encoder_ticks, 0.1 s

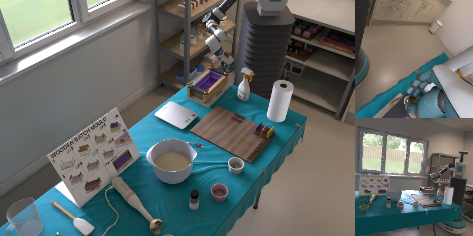R joints 5 44 102 78 -87 -63, 388 -334 122, 0 0 -100, 26 97 0, 14, tips 15 33 125, 24 61 126, 7 62 126, -10 40 66, -21 39 60. Torso joints 407. Base. Camera 2297 -713 1434, -74 2 -67, 3 100 0
2104,2543,3212,2937,1057,1327,14,15,33,125,24,61,126,7,62,126,-10,40,66,-21,39,60,407,0,0,2048

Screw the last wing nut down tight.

2049,2574,3257,2917,1162,1447,12,15,33,125,24,61,126,6,60,125,-10,40,67,-21,39,59,407,0,0,2048
